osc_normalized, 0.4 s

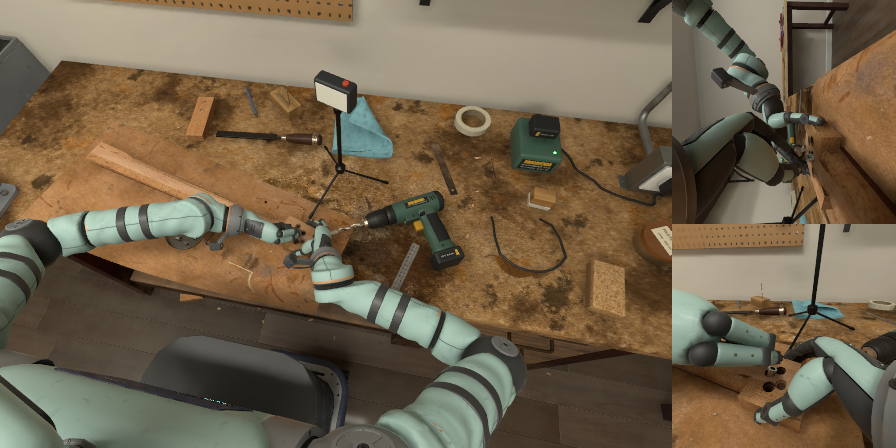R 423 -40 26, 16 69 -71, 97 -23 0, 67, tips 12 -2 105, 17 78 106, 3 78 106. L 424 -22 63, 55 -50 -67, 41 86 -30, 10, tips 13 -23 104, 12 -56 105, 5 -36 62. Base. Camera 119 -211 750, 44 12 -89, 20 -98 -4

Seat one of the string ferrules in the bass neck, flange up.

[0.000, 0.000, 0.000, 0.000, 0.000, 0.000, -0.30, 0.000, 0.000, 0.000, 0.000, 0.000, 0.000, 0.000, 0.000, 0.000, 0.002, -0.009, 0.014, -0.057, 0.307, 0.307, 0.75, 0.000, 0.000, 0.000, 0.000, 0.000, 0.000, 0.000, 0.000, 0.000, 0.000, 0.000, 0.000]
